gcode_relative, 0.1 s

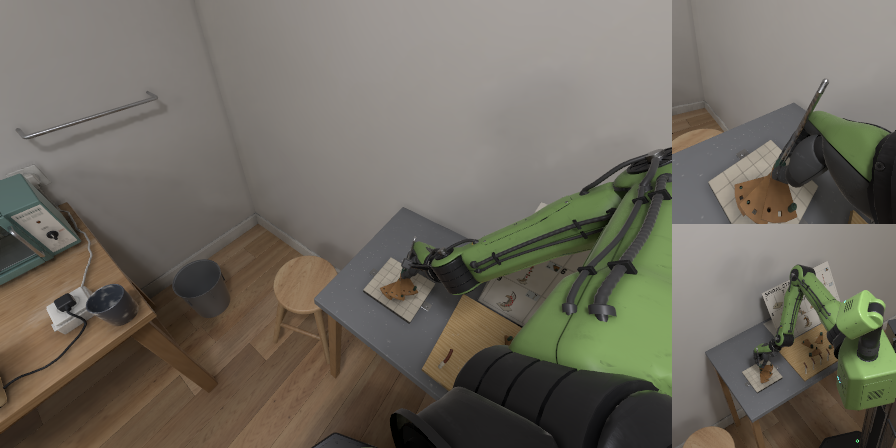R 392 -397 94, 20 17 -96, 73 -69 3, 3, tips 17 34 125, 16 59 126, 7 44 67, -10 41 60. Base. Head -29 46. Camera 121 -39 693, 61 -33 -72, -48 -88 0

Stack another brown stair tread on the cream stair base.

G91 G1 X0.0 Y0.0 Z0.0 A0.0 B0.0 C0.0 S0.0
